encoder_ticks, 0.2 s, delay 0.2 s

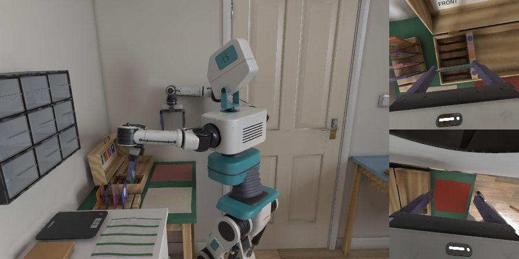R joints 116 -1 -113 45 -55 93 -92, 567 -31 261, 0 0 -100, -72 -69 0, 128. L joints 106 58 -113 106 79 -79 94, 496 347 96, 19 19 -96, 71 -70 0, 118. Torso joints 338. Base. Camera -696 998 700, 69 -67 -27, -70 -71 -3
3370,2035,757,2557,1419,3108,998,128,3250,2704,760,3250,2949,1149,3121,118,338,0,0,2048

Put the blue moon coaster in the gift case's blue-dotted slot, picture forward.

3370,2035,757,2558,1419,3107,998,128,3282,2714,784,3256,2977,1106,3104,128,338,0,0,2048
